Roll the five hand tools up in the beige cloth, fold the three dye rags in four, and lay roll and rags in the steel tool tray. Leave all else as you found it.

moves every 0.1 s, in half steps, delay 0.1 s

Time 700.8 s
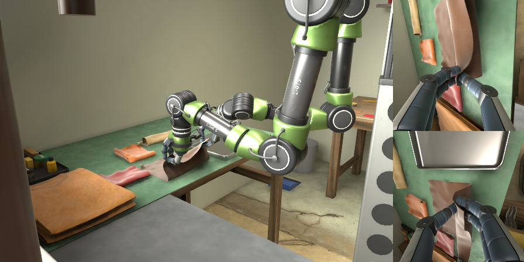C518 R506614565465590526572544446000t500493646i512504647m488505647e625584546 L474614527465574557539567437000t500505647i512495647m488492648e556583457

R463498533488500482500 L463500533487500494500
R462502534487500484500 L463504533486500493500
R462506534489500485500 L465504534487500491500
R462506534489500485500 L465504534487500491500
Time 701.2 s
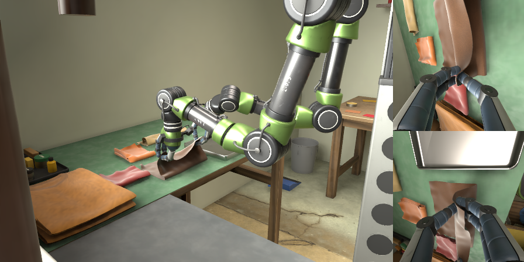C518 R499614570474595519576532443000t500493646i512504647m488505647e613583546 L468614532468579552542561432000t500505647i512495647m488492648e546580464

R463506533489500485500 L465506534487500491500
R464508531487500484500 L466508532486500493500
R466512532489500485500 L467512531486500493500
R468518529490500486500 L469518527484500491500
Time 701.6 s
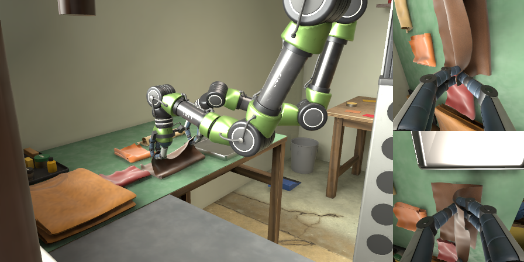C518 R493616576483598512578521441000t500493646i512504647m488505647e602582547 L462616538472585545544553428000t500505647i512495647m488492648e537576472

R472524527492500487500 L472522527484500489500
R474528523492500487500 L473526525482500488500
R475530522491500489500 L474530523482500488500
R476530520492500490500 L477530523481500489500
